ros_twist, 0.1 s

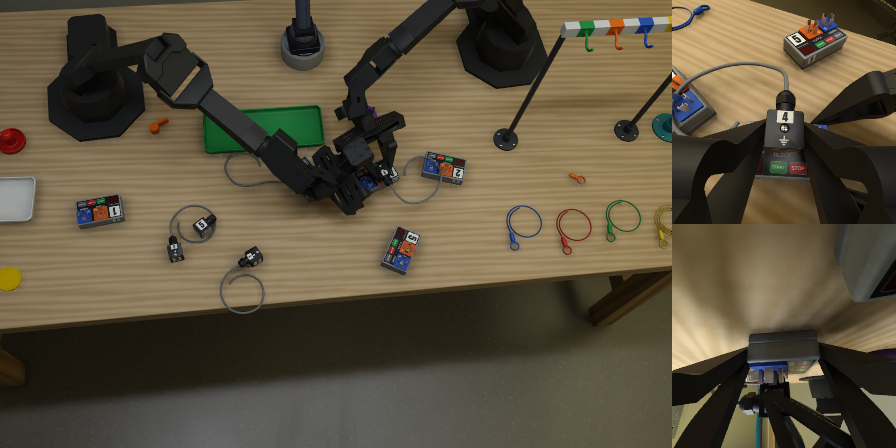R 359 67 21, -22 68 -70, -95 -30 1, 54. L 356 105 52, 61 23 -76, 33 -95 -2, 27. Camera 1023 -213 1412, -38 14 -92, 19 98 7

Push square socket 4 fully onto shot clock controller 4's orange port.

right_twist: {linear: {x: 0.000, y: 0.000, z: 0.000}, angular: {x: 0.00, y: 0.00, z: 0.00}}
right_gripper: {position: 0.050}
left_twist: {linear: {x: 0.000, y: 0.000, z: -0.015}, angular: {x: 0.04, y: 0.02, z: -0.02}}
left_gripper: {position: 0.023}
